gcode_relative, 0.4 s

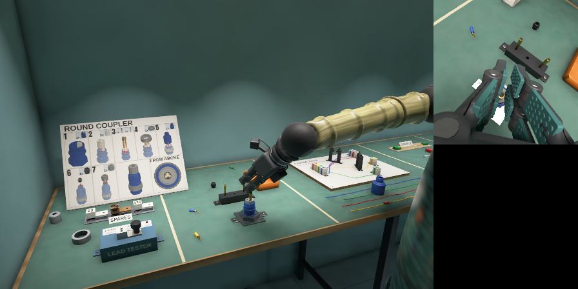R 657 -219 123, 68 3 -73, 4 -100 0, 9. Camera 127 358 496, 72 -62 -31, -65 -76 -2

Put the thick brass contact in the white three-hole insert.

G91 G1 X0.3 Y0.1 Z-19.5 A0.0 B0.0 C0.5 S19.1
